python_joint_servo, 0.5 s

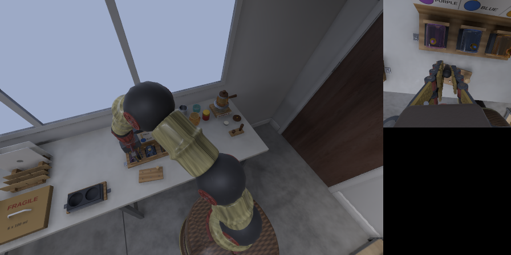R joints -29 28 22 93 0 37 22, 543 280 976, -1 -1 -100, 12 -99 1, 16. Torso joints 324. Base. Camera 45 165 1807, 55 -25 -80, -41 -91 0
arm.servo_j([-0.502, 0.486, 0.392, 1.626, -0.006, 0.645, 0.386])
arm.gripper.move(0.016)
torso.move(0.324)
base.move(0.000, 0.000, 0.000)

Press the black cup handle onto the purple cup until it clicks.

arm.servo_j([-0.500, 0.630, 0.321, 1.421, -0.002, 0.767, 0.551])
arm.gripper.move(0.009)
